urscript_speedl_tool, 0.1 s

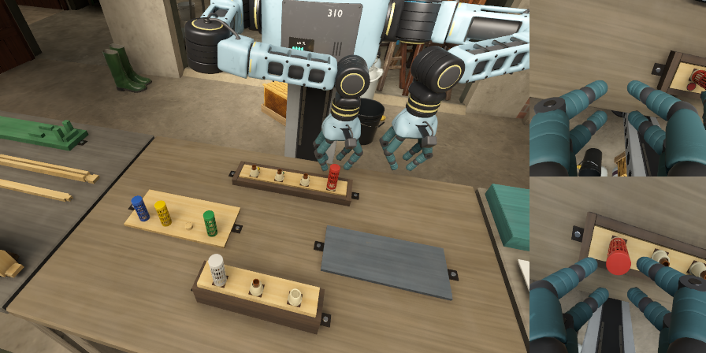R 169 496 572, -1 100 -1, -100 -1 -5, 38, tips 19 -28 131, 19 27 131, -19 18 131, -19 -18 131. L 316 467 541, 0 100 0, -100 0 7, 19, tips 19 17 132, 19 -18 131, -19 -19 131, -19 19 131. Base. Camera 598, -1 69 72, 100 1 0

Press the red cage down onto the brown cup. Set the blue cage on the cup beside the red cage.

speedl(in_tool([0.019, 0.127, -0.076, 0.00, 0.00, 0.00]), a=5) # right
rq_move(154) # right
set_thumb([0.000, 0.010, 0.001]) # right
set_index([0.000, 0.000, 0.000]) # right
set_middle([0.000, 0.000, 0.000]) # right
set_ring([0.000, 0.000, 0.000]) # right
speedl(in_tool([-0.001, 0.022, -0.050, 0.00, 0.00, 0.00]), a=5) # left
rq_move(236) # left
set_thumb([0.000, -0.018, 0.000]) # left
set_index([0.000, 0.018, 0.000]) # left
set_middle([0.000, 0.015, 0.000]) # left
set_ring([0.000, -0.014, 0.000]) # left
set_base([0.000, 0.000, 0.00])
